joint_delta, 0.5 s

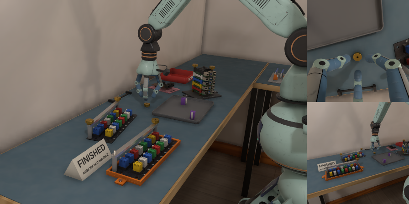R joints 0 39 94 0 39 -49, 520 2 51, 0 0 -100, 66 75 1, 38, tips 0 -27 146, 23 13 146, -23 14 147. Torso joints 275. Base. Camera -42 1105 465, 41 -85 -34, -89 -45 5

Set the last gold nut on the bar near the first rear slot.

R499509500495489494499t500500500i500500500m500500500
